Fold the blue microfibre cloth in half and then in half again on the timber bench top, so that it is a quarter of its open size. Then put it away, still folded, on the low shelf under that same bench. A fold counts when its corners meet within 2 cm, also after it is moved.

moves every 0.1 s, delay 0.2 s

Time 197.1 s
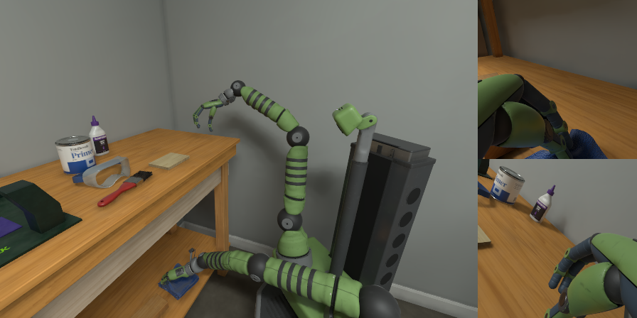C522 R460569534471596497405471491050t515508646i523573644m506573644e571573504 L409765475448582525574529560001t515471646i523455644m507454645e525685423

Lt500492500i499501498m499501498
Lt500508501i500484501m500485500
Lt500524499i500476500m500474499
Lt500528498i500475500m500471499
Lt500519498i500480499m499482499
Lt500508499m499492500
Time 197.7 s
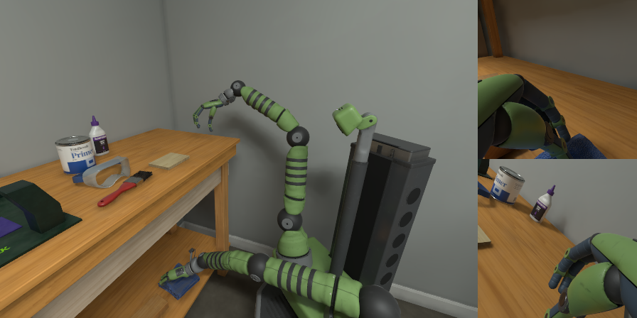C522 R460569534471596497405471491050t515508646i523573644m506573644e571573504 L409765475448581525574529560013t515474647i523446644m507445645e525685423

hold
Lm500499500
hold
hold
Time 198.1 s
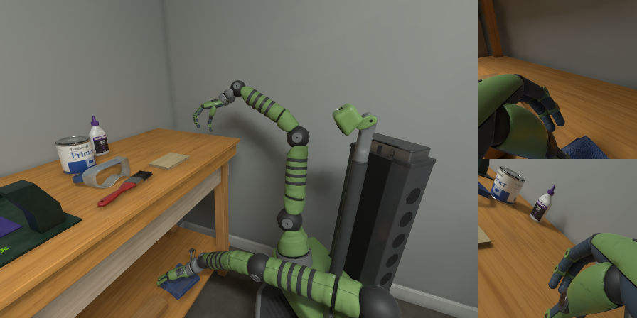C522 R460569534471596497405471491050t515508646i523573644m506573644e571573504 L409765475448581525574529560062t515498645i523421643m506421644e525685423

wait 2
L500492499
L500482499
L501472498
L504467497
L509466496499502499500
L515466494497504498500
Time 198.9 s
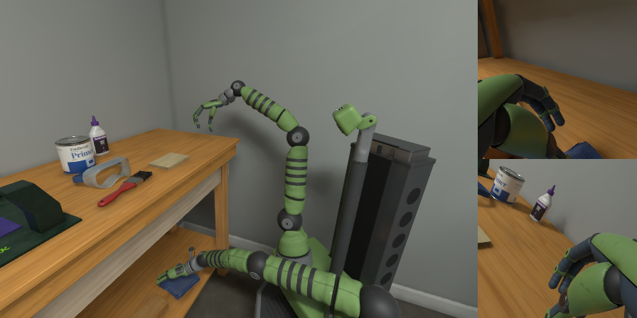C522 R460569534471596497405471491050t515508646i523573644m506573644e571573504 L409762475447581525574529560062t515498645i523421643m506421644e524680423

L525467491496508496500e496433484
L535468488494512494500e500425480
L543469485493514493500
L548470485493515492500
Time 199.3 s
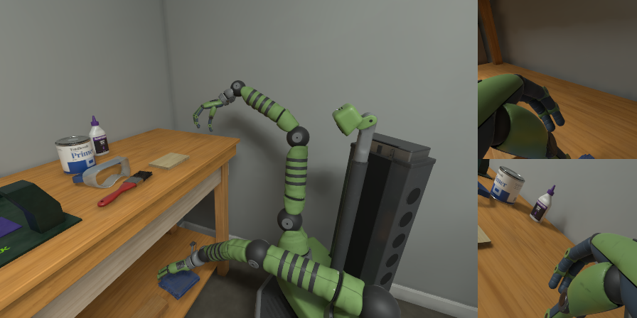C522 R460569534471596497405471491050t515508646i523573644m506573644e571573504 L413752473449583525577530557062t515498645i523421643m506421644e523663420

L546472485493514493500
L541475487494513493500
L531481490495510495500
L522487493496507496500
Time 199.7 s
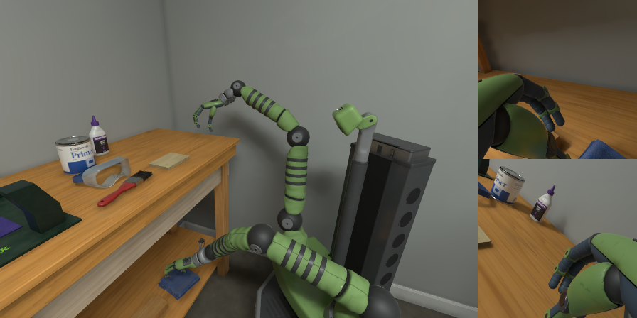C522 R460569534471596497405471491050t515508646i523573644m506573644e571573504 L427742468459588526586528542062t515498645i523421643m506421644e524639414

L513492495498504497500
hold
hold
hold
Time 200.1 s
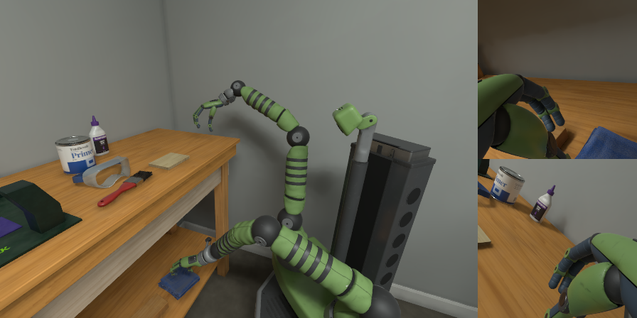C522 R460569534471596497405471491050t515508646i523573644m506573644e571573504 L435738465466591525591525533062t515498645i523421643m506421644e527629409

hold
L508495496499501500500t500504500i500496501m500496500
L516490492498503500500t500509498i500490500m500490500
L528484486497504500500t500514498i500486500m500486500
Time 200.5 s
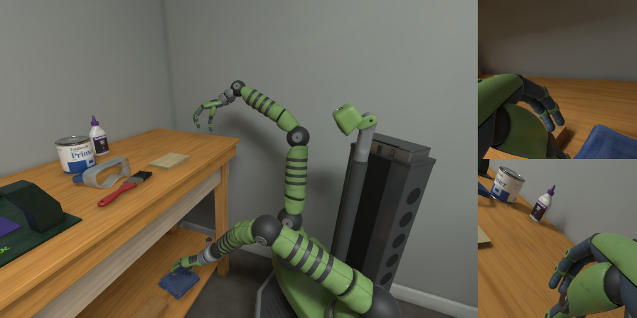C522 R460569534471596497405471491050t515508646i523573644m506573644e571573504 L436738465467591525592524532062t515498645i523421643m506421644e527628409

L537479482496506499500t500512500i500489500m500489500
L543477478495506498500
L545476477495507498500
L542478479496506498500t500501500e522463483
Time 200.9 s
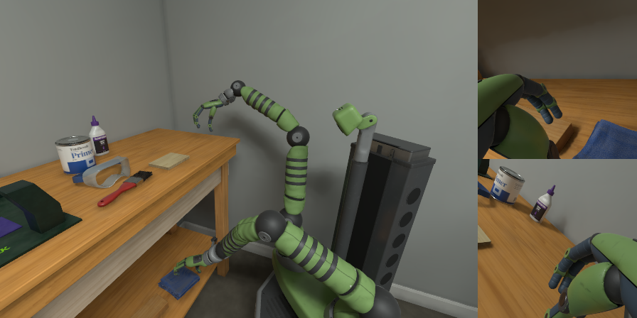C522 R460569534471596497405471491050t515508646i523573644m506573644e571573504 L444733460468592523593525527091t515512645i523406644m506406644e529621406

L535481482496505499500
L526486487497504499500
L517491491
L509495495
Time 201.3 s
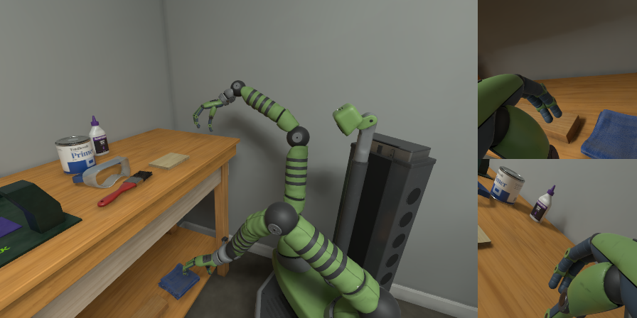C522 R460569534471596497405471491050t515508646i523573644m506573644e571573504 L457726454471593521595525520093t515514645i523405644m506405644e536609399

hold
hold
hold
hold
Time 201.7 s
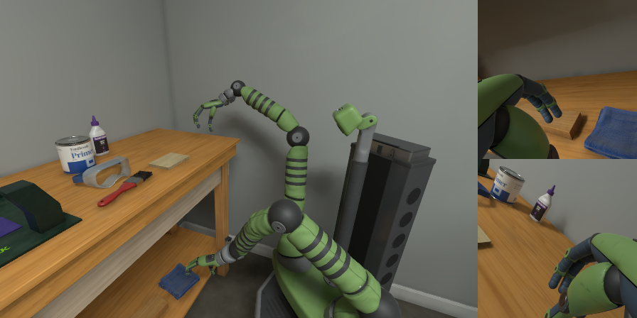C522 R460569534471596497405471491050t515508646i523573644m506573644e571573504 L460725452472594520595525518093t515514645i523405644m506405644e538605397

hold
hold
hold
hold
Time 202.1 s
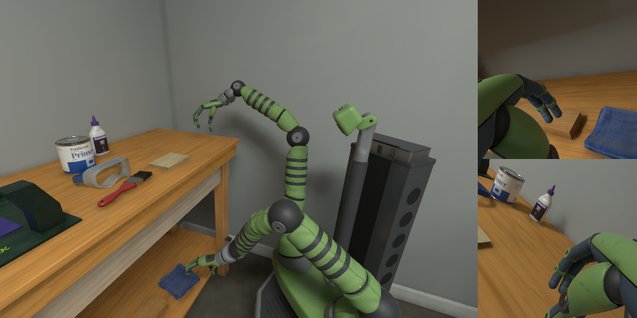C522 R460569534471596497405471491050t515508646i523573644m506573644e571573504 L460725452472594520595525518093t515514645i523405644m506405644e538605397

hold
hold
hold
hold
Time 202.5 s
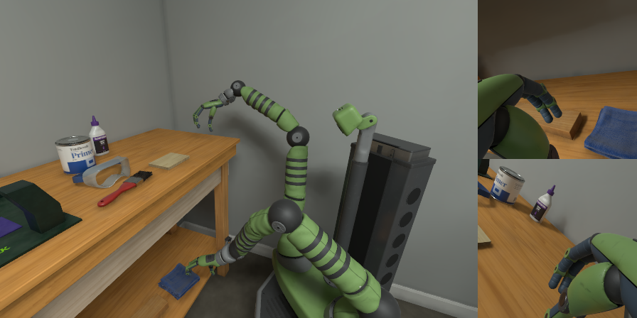C522 R460569534471596497405471491050t515508646i523573644m506573644e571573504 L460725452472594520595525518093t515514645i523405644m506405644e538605397

done
